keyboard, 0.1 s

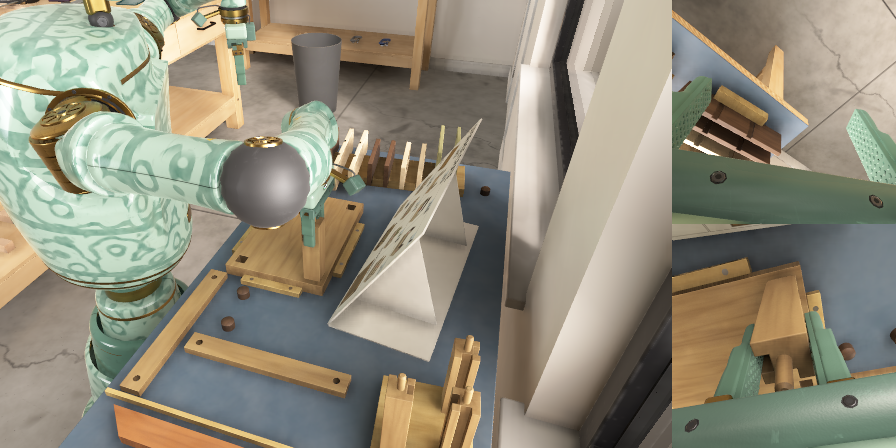R -39 549 704, 0 100 0, -31 0 -95, 34. L -239 423 1204, 0 100 0, -19 0 98, 110. Base. Camera 682, 0 60 80, 100 0 0

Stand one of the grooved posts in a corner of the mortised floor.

R> f2 x11
